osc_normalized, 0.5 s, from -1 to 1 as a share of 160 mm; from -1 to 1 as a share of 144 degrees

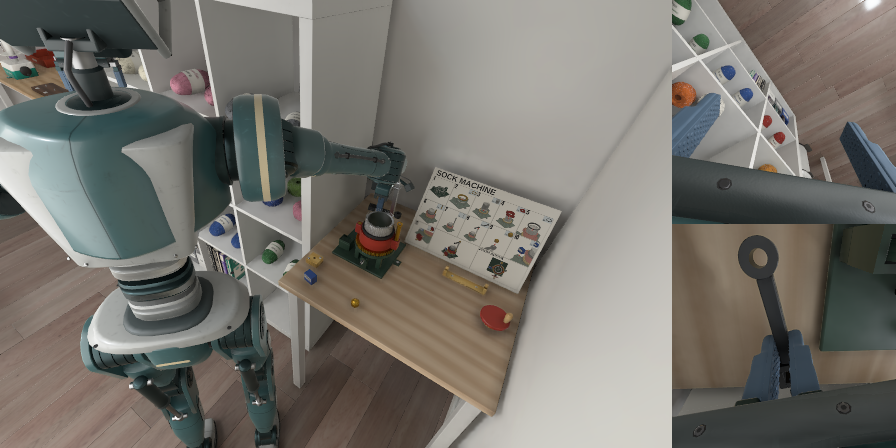R 405 -608 72, 0 6 -100, -85 53 3, 10. L 510 204 456, 0 0 -100, 0 100 0, 110. Base. Camera -481 -224 801, 73 -19 -65, -20 -98 6

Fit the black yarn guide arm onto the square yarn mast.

[-0.158, -0.367, 0.688, 0.033, 0.024, -0.198, 1.00, 0.000, 0.000, 0.000, 0.000, 0.000, 0.000, -1.00, 0.000, 0.000, 0.000]
